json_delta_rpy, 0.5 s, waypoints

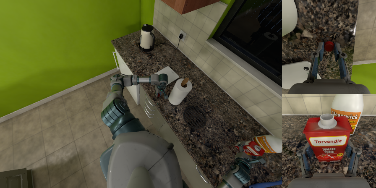R 598 -362 65, 96 1 -28, 1 -100 0, 73. L 409 308 22, 0 0 -100, -95 32 0, 26. Base. Camera 26 52 854, 28 37 -89, 80 -60 0

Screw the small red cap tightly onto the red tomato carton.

{"right": {"position": {"x": 0.1, "y": -0.1, "z": -0.3}, "grip": 0.72}, "left": {"position": {"x": 0.1, "y": 0.2, "z": 29.8}, "rotation": {"roll": -0.2, "pitch": 0.2, "yaw": 0.0}, "grip": 0.19}, "base": {"forward": 0.1, "left": 0.1, "turn_left": 0.0}}
